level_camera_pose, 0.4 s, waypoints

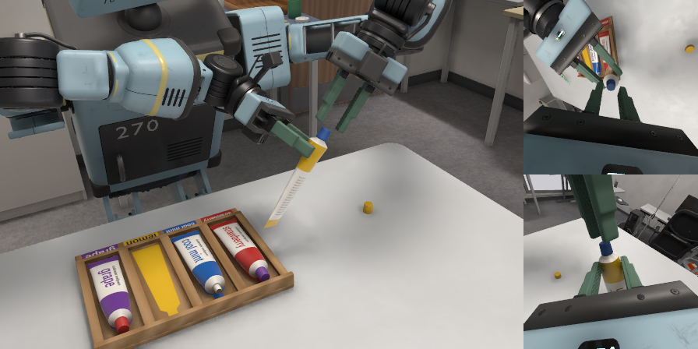R 60 374 695, 72 37 -59, -39 -48 -78, 36. L 96 328 706, -52 82 -25, 85 53 -3, 27. Base. Camera 553, -2 51 86, 100 5 0
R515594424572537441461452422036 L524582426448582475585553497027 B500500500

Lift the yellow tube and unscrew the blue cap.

R515593424572537441461451422030 L521586425448582475585553497024
